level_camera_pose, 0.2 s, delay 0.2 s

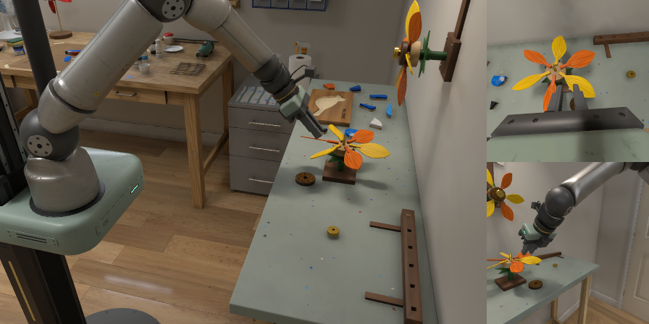R 194 510 973, 64 75 -17, -26 0 -97, 20. Camera 658, 0 53 85, 100 1 0
R549628493564575483474500403020

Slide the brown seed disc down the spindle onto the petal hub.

R534640488565576498497500400020
